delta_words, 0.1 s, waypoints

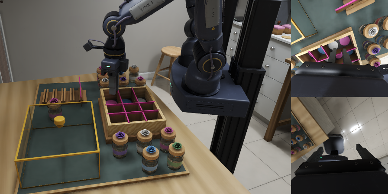R -67 261 1329, 0 100 0, 6 0 100, 110. L -80 424 808, 1 100 0, 24 0 97, 20. Base. Camera 1384, 3 48 87, 100 -7 0

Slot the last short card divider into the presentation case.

R right 0 L left 12 away 7 cw 5 B500500500
